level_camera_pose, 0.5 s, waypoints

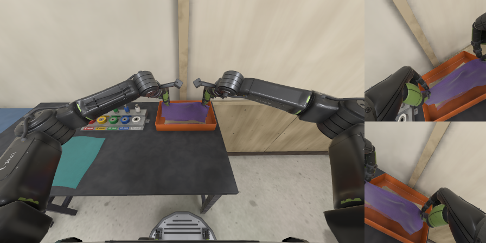R 110 371 492, -15 98 15, -1 -15 99, 0, tips 15 41 123, 16 55 124, 6 45 63, -10 43 56, -22 42 51. L -72 373 488, 15 98 14, -1 14 -99, 0, tips 16 -39 123, 17 -53 124, 7 -45 63, -10 -43 56, -22 -42 51. Base. Head 0 46. Camera 1395, 0 72 69, 100 0 0
R527593373485598515499485599000t500500500i500500500m500500500r500500500l500500500 L482593372515598514499514401000t500500500i500500500m500500500r500500500l500500500 B500500500 E500500

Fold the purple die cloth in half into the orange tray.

R527599373485598515499485599000t501507498i501493497l501499500 L482599372515598514499514401000t500494498i501505498
